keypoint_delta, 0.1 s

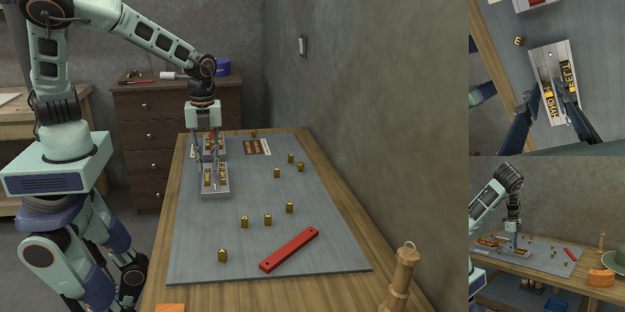R -92 452 878, 0 100 0, 100 0 7, 28. Base. Camera 517, -1 44 90, 100 3 0

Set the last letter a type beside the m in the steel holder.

R500484500500500500500500500 B500500500
